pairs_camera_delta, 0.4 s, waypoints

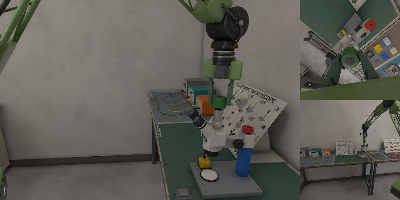R 225 13 635, 2 96 30, 89 12 -44, 44. Base. Camera 498, -2 -96 -29

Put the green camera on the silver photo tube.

position x=+0 y=+9 z=+3 rotation rx=+0.2 ry=+0.1 rz=-0.4 grip=-12
